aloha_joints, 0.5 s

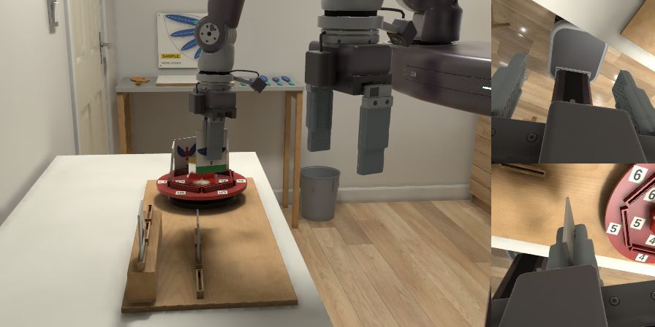R joints 30 34 36 92 11 16 -45, 388 -367 154, 5 3 -100, 6 -100 -3, 6. L joints -16 20 23 106 0 31 16, 404 89 273, 0 0 -100, 0 -100 0, 94. Torso joints 848. Base. Camera 771 620 444, -40 -87 -28, -91 42 1
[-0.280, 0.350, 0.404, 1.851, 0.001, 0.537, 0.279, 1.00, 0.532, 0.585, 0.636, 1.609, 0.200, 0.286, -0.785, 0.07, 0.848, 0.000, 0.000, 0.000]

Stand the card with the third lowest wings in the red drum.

[-0.280, 0.350, 0.404, 1.851, 0.000, 0.537, 0.280, 1.00, 0.759, 0.582, 0.602, 1.665, 0.357, 0.284, -0.254, 0.00, 0.848, 0.000, 0.000, 0.000]
